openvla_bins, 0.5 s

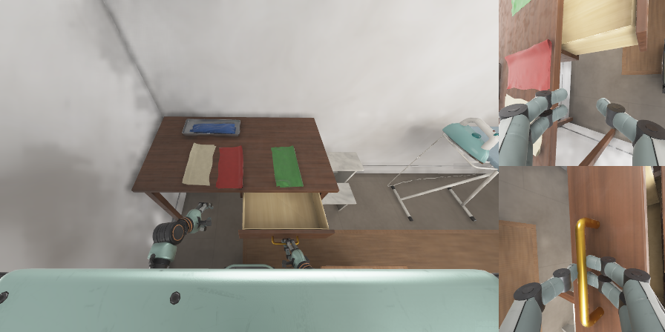R 183 394 840, -29 -22 93, 1 -97 -23, 3, tips 0 -10 145, 12 12 146, -12 9 146. L -183 214 749, 30 0 95, -1 100 0, 36, tips 0 27 145, 12 -26 147, -12 -26 147. Base. Head 0 55. Camera 1622, 1 -57 -82

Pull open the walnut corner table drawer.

128 136 122 128 128 128 0 128 128 128 128 128 128 128 128 128 128 128 128 128 128 128 73 128 128 128 128 128 128 128 128 128 128 128 128 128 128
